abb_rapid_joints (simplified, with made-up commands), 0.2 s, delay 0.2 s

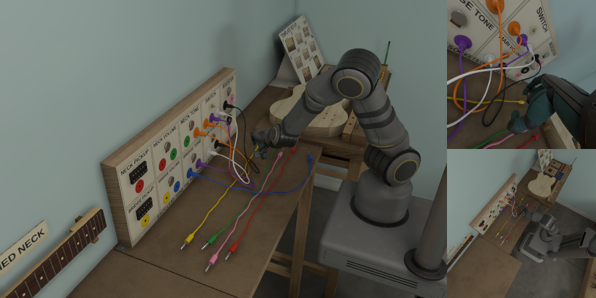R joints -43 24 -50 135 58 -24 -21, 464 -133 92, 19 -27 -94, 71 -62 32, 24, tips 13 14 91, 14 65 92, 6 37 62. Torso joints 588. Base. Camera 75 902 797, 38 -76 -53, -90 -43 -2
MoveAbsJ [-42.8,24.1,-49.9,135.0,58.4,-23.6,-20.9], v10, fine, tool0;
g_MoveTo 24.1;
Set_thumb [12.9,13.9,91.0];
Set_index [13.5,64.7,91.5];
Set_middle [5.6,36.5,62.4];
Set_torso [587.6];
Set_base [0.0,0.0,0.0];

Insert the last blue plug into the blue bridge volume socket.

MoveAbsJ [-20.3,21.4,-44.8,133.3,22.5,-18.0,-21.1], v500, fine, tool0;
g_MoveTo 24.0;
Set_thumb [12.9,14.0,91.0];
Set_index [13.1,65.1,91.4];
Set_middle [5.6,36.7,62.0];
Set_base [-0.1,0.0,0.0];
